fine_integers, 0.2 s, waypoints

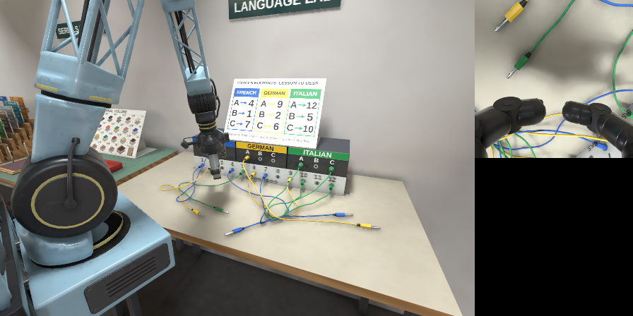R 520 149 135, 16 0 -99, 64 76 11, 16, tips 0 -21 158, 30 125 157, 0 19 160, -30 122 159. Base. Camera 6 -466 501, 66 66 -36, 70 -72 -2
52036,14876,13461,10400,27997,861,1620,0,-2062,15765,3034,12485,15663,0,1888,16025,-3034,12246,15903,0,0,0

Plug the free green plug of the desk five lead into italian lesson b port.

49734,14285,11447,13167,26942,4,1595,0,-2045,15767,3034,12404,15681,0,1913,16063,-3034,12503,15656,2,1,1
